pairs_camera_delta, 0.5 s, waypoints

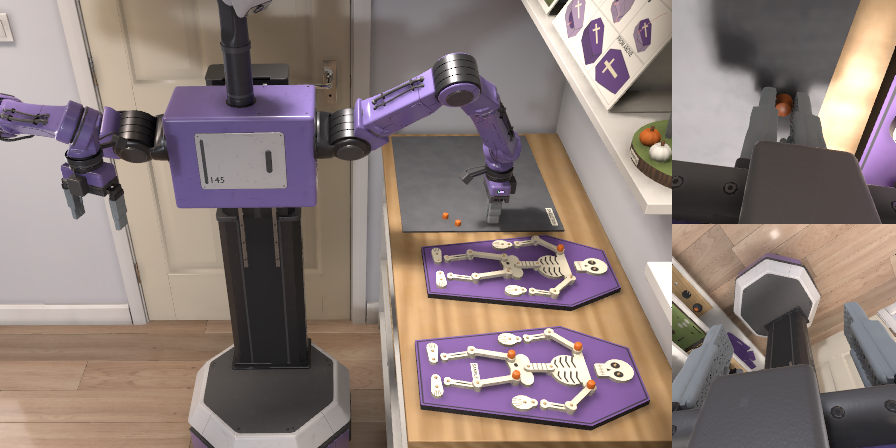R -480 -15 1490, 1 81 59, -93 -21 31, 94. L 410 -21 1921, 1 81 59, 0 59 -81, 15. Base. Camera 1146, -1 -81 -59

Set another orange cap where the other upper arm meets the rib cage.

R: position x=+0 y=+0 z=+0 rotation rx=+0.0 ry=+0.0 rz=+0.0 | L: position x=+33 y=-5 z=-80 rotation rx=-0.1 ry=+0.1 rz=-0.1 grip=-15 | base forward=+0 left=+0 turn_left=+0.0
